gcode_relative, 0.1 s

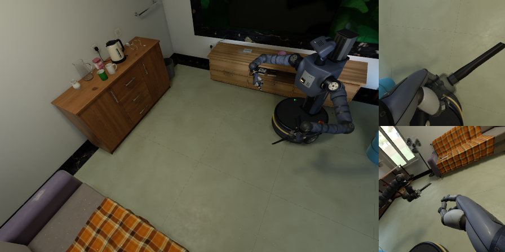R 439 -153 727, -48 72 -49, 87 46 -17, 0, tips 32 78 95, 29 110 122, 5 40 64, -10 37 59, -22 37 55. L 475 327 569, -9 -76 -64, 3 -64 76, 15, tips 16 -27 123, 21 -62 124, 5 -53 124, -13 -58 121, -27 -71 109. Base. Camera 1420 971 1961, -12 -63 -77, -92 35 -15

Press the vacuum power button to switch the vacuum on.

T2 G91 G1 X0.0 Y0.0 Z0.0 A0.0 B0.0 C0.0 S0.0
M100 (base) 19.4 0.0 -0.1
